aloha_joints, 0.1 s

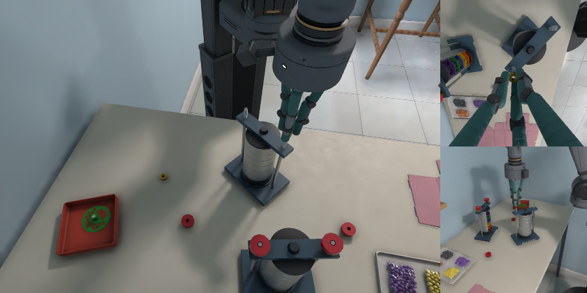R joints 40 -11 12 105 -21 74 -142, 454 -260 254, -1 0 -100, -100 -4 1, 16. Torso joints 797. Base. Camera 668 -539 657, -50 30 -81, 54 84 -2
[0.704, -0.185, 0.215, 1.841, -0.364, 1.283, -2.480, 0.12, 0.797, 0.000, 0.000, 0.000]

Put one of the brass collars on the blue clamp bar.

[0.703, -0.185, 0.228, 1.882, -0.341, 1.214, -2.456, 0.07, 0.797, 0.000, 0.000, 0.000]
